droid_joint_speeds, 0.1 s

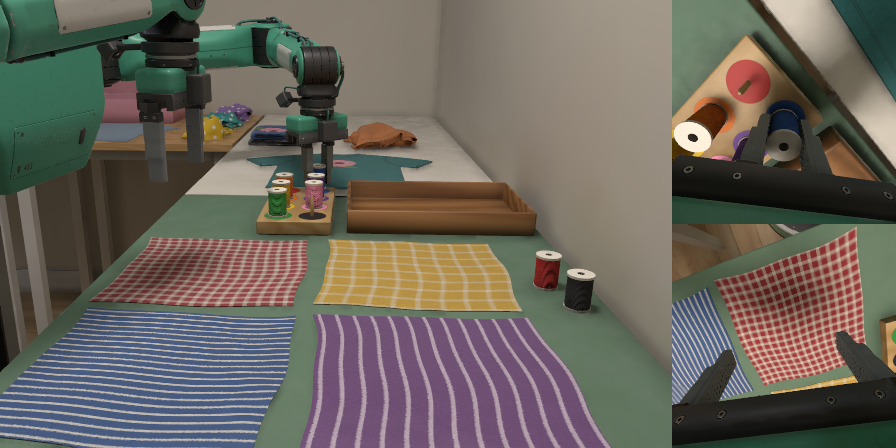R joints 99 53 -83 125 -78 98 -107, 452 -215 156, 0 0 -100, 0 100 0, 110. L joints 95 42 -97 107 92 -85 20, 559 179 51, 0 0 -100, 70 71 0, 30. Torso joints 488. Base. Camera 788 -974 321, -16 94 -29, 99 17 1

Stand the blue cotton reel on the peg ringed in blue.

[0.00, 0.00, 0.00, 0.00, 0.00, 0.00, 0.00, 0.00, -0.04, 0.00, -0.02, 0.00, -0.04, 0.04, 0.00, 0.78, 0.000, 0.000, 0.000, 0.00]
